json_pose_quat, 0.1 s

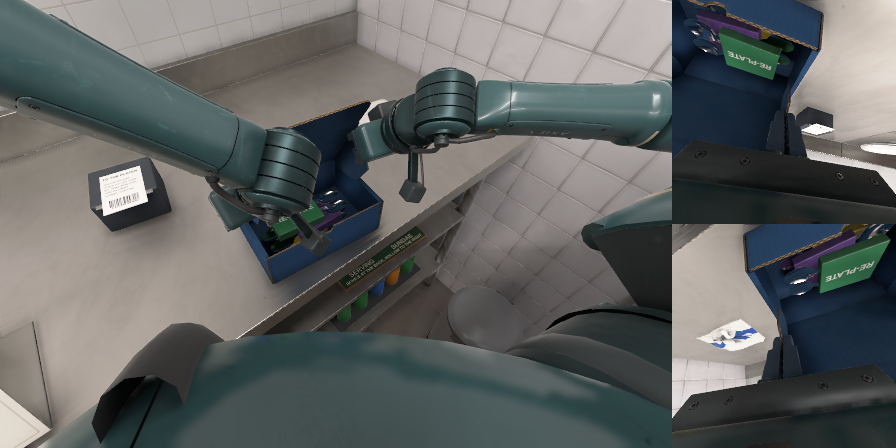R 474 -250 166, 66 8 -75, -7 100 5, 2. L 440 -47 167, 65 12 -75, -22 97 -4, 3. Base. Head -24 51. Camera 99 -31 509, 57 -26 -78, -41 -91 0
{"right": {"position": [0.474, -0.250, 0.166], "rotation": [0.353, -0.023, 0.935, 0.033], "gripper": 0.002}, "left": {"position": [0.440, -0.047, 0.167], "rotation": [0.350, -0.111, 0.930, 0.022], "gripper": 0.003}, "base": [0.000, 0.000, 0.000], "head": [-0.422, 0.893]}

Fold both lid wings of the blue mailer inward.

{"right": {"position": [0.474, -0.251, 0.165], "rotation": [0.351, -0.022, 0.936, 0.028], "gripper": 0.003}, "left": {"rotation": [0.352, -0.112, 0.929, 0.022], "gripper": 0.020}}
